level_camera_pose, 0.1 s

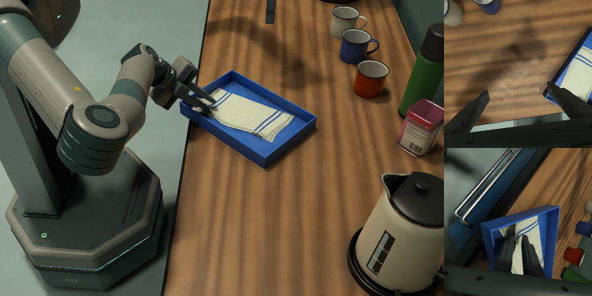R -43 793 973, 57 74 35, 64 -67 38, 16. L 133 628 1198, 0 100 0, -8 0 -100, 128. Camera 1624, 0 70 71, 100 0 0
R489698493557574535564433538016 L533657549500600500492500400128

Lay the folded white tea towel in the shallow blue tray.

R488696493557574535564433538016
